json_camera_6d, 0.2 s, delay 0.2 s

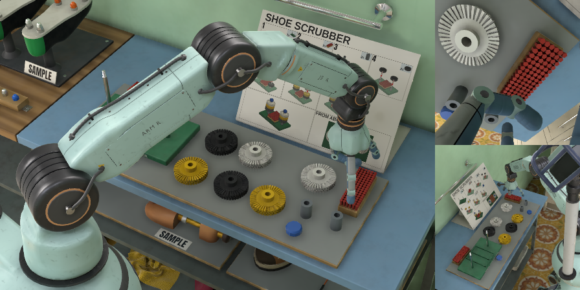R 296 60 1683, 4 73 68, 87 31 -38, 124, tips 0 28 100, 79 46 142, -79 46 142. Base. Camera 1274, -4 -74 -68
{"arm": {"position": [0.296, 0.060, 1.683], "rotation": [0.487, -0.610, 0.625, 0.873, 0.307, -0.380], "gripper": 0.124, "thumb": [0.000, 0.028, 0.100], "index": [0.079, 0.046, 0.142], "middle": [-0.079, 0.046, 0.142]}, "base": [0.000, 0.000, 0.000]}

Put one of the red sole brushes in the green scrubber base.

{"arm": {"position": [0.294, 0.065, 1.688], "rotation": [0.485, -0.611, 0.625, 0.873, 0.304, -0.380], "gripper": 0.124, "thumb": [0.000, 0.027, 0.100], "index": [0.079, 0.046, 0.142], "middle": [-0.079, 0.046, 0.142]}, "base": [0.000, 0.000, 0.000]}
